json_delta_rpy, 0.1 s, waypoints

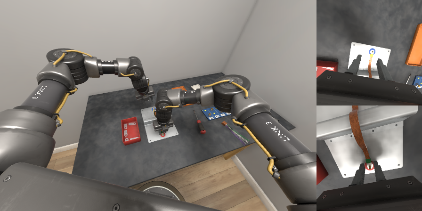R 458 49 25, 2 1 -100, 47 -88 0, 26. L 621 177 114, 27 -8 -96, 42 -89 19, 45. Base. Camera 129 15 630, 66 12 -74, 18 -98 0

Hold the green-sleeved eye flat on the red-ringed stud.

{"right": {"position": {"x": 3.0, "y": -27.5, "z": 68.8}, "rotation": {"roll": 5.4, "pitch": -10.1, "yaw": 9.1}, "grip": 0.41}, "left": {"position": {"x": -0.3, "y": -0.3, "z": -0.4}, "rotation": {"roll": 0.0, "pitch": 0.0, "yaw": -0.1}}, "base": {"forward": -0.1, "left": 0.0, "turn_left": 0.1}}
